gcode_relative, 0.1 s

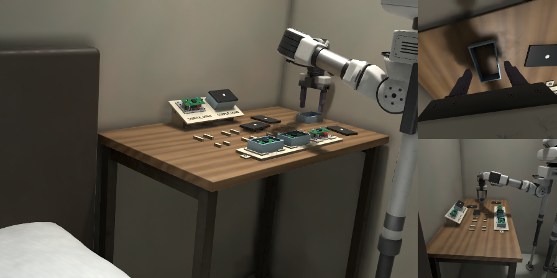R 720 -297 57, -2 1 -100, -100 -1 2, 72. Base. Camera -472 1489 480, 67 -70 -27, -70 -71 9

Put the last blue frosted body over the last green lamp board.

G91 G1 X0.1 Y-0.3 Z-0.4
